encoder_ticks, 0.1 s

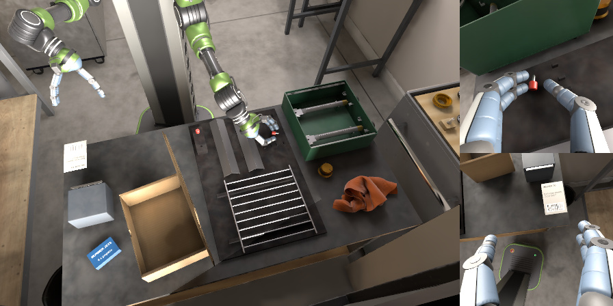R joints 5 -26 137 48 -97 71, 373 -143 219, 48 13 -87, 26 -97 0, 126, tips 0 -75 146, 12 74 147, -12 74 147. L joints 28 -14 90 -31 -33 143, 354 520 29, -15 79 -60, 95 -4 -30, 24, tips 0 21 145, 12 -20 147, -12 -21 147. Torso joints 734. Base. Camera 1009 386 982, -50 -2 -86, -5 100 0
2110,1755,3611,2592,947,2857,126,0,-75,146,12,74,147,-12,74,147,2364,1893,3069,1693,1678,3679,24,0,21,145,12,-20,147,-12,-21,147,734,0,0,2048

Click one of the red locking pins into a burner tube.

2109,1755,3611,2592,947,2857,126,0,-75,146,12,74,147,-12,74,147,2391,1875,3090,1789,1702,3552,24,0,21,145,12,-20,147,-12,-21,147,734,0,0,2048
